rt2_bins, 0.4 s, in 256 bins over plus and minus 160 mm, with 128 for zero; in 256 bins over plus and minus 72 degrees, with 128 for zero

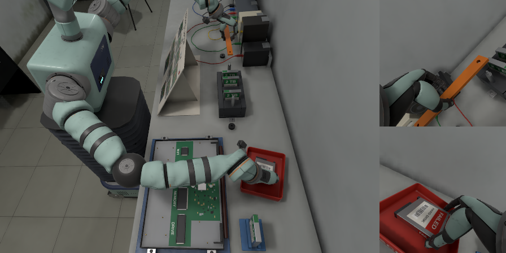R 700 -369 15, 3 26 -96, 96 -26 -4, 46, tips 12 -1 105, 12 77 106, 5 38 53. L 612 234 156, 0 0 -100, -100 -2 0, 17, tips 13 -23 105, 20 -54 105, 6 -53 106. Base. Camera 532 -664 743, -10 58 -81, 99 4 -9

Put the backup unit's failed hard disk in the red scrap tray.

0 127 125 117 128 128 128 114 128 117 127 127 140 127 128 128 128 128 128 128 128 128 128 247 128 128 128 128 128 128 128 128 128 128 128 128
